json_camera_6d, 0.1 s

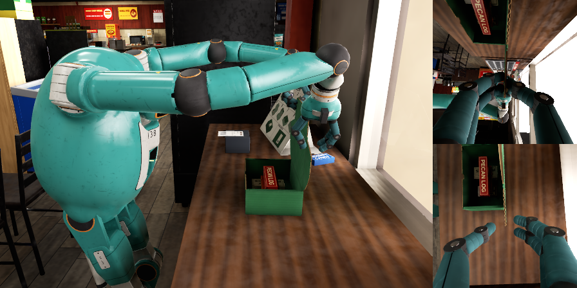R 247 -1 874, 2 75 66, 100 2 -5, 29, tips 0 -24 146, 12 22 146, -12 22 146. L 268 -135 1129, -6 78 -62, 100 2 -7, 0, tips 0 8 145, 12 -7 147, -12 -7 146. Base. Camera 527, -1 -95 -32
{"right": {"position": [0.247, -0.001, 0.874], "rotation": [0.057, -0.660, 0.750, 0.998, 0.025, -0.054], "gripper": 0.029, "thumb": [0.000, -0.024, 0.146], "index": [0.012, 0.022, 0.146], "middle": [-0.012, 0.022, 0.146]}, "left": {"position": [0.268, -0.135, 1.129], "rotation": [0.043, 0.619, 0.784, 0.997, 0.023, -0.073], "gripper": 0.000, "thumb": [0.000, 0.008, 0.145], "index": [0.012, -0.007, 0.147], "middle": [-0.012, -0.007, 0.146]}, "base": [0.000, 0.000, 0.000]}

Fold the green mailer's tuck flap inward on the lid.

{"right": {"position": [0.247, -0.001, 0.874], "rotation": [0.057, -0.659, 0.750, 0.998, 0.025, -0.054], "gripper": 0.029, "thumb": [0.000, -0.023, 0.145], "index": [0.012, 0.023, 0.146], "middle": [-0.012, 0.023, 0.146]}, "left": {"position": [0.266, -0.136, 1.129], "rotation": [0.070, 0.620, 0.782, 0.997, -0.012, -0.080], "gripper": 0.000, "thumb": [0.000, -0.014, 0.132], "index": [0.012, 0.012, 0.137], "middle": [-0.012, 0.009, 0.138]}, "base": [0.000, 0.000, 0.000]}
